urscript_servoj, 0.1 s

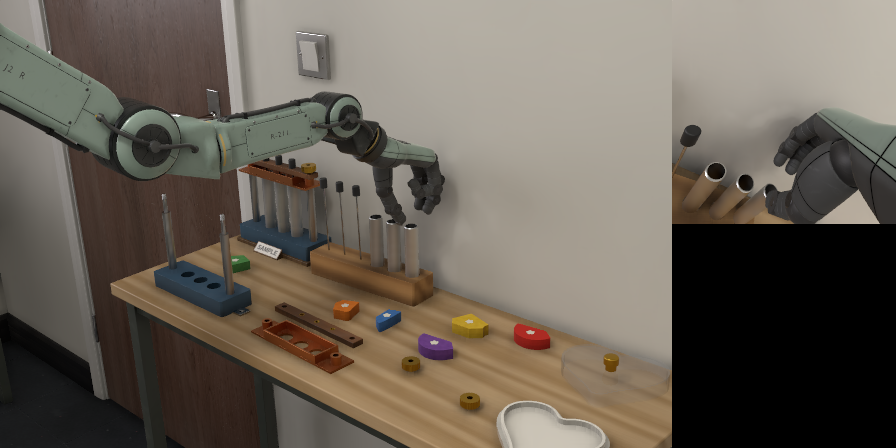R joints -3 44 46 -4 -42 5, 894 52 168, 19 0 -98, 98 -1 19, 33, tips 20 31 148, 31 82 150, 8 83 150, -13 48 80. Torso joints 759. Base. Camera -97 -1155 749, 53 77 -36, 81 -58 -5
servoj([-0.0527, 0.7670, 0.8053, -0.0718, -0.7398, 0.0932])
rq_move(183)
set_thumb([0.020, 0.031, 0.148])
set_index([0.031, 0.082, 0.150])
set_middle([0.008, 0.083, 0.150])
set_ring([-0.013, 0.048, 0.080])
set_torso([0.759])
set_base([0.000, 0.000, 0.0000])

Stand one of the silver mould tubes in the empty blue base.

servoj([-0.0303, 0.7888, 0.7527, 0.0326, -0.7430, -0.0435])
rq_move(182)
set_thumb([0.020, 0.030, 0.148])
set_middle([0.008, 0.082, 0.150])
